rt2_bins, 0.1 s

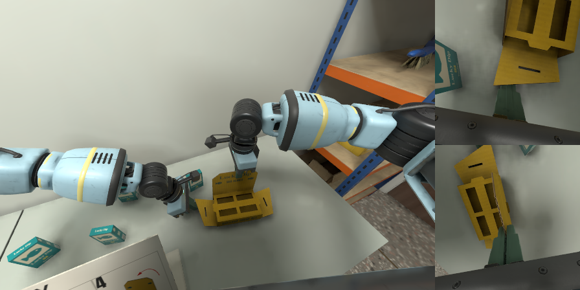R 465 -99 148, -1 -1 -100, 100 9 -1, 1. L 430 53 20, 4 -42 -91, -100 -9 0, 0. Base. Camera 174 -7 560, 72 -6 -69, -8 -100 0

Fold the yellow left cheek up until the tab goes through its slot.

0 128 128 128 128 128 128 255 128 128 128 128 128 128 255 128 128 128
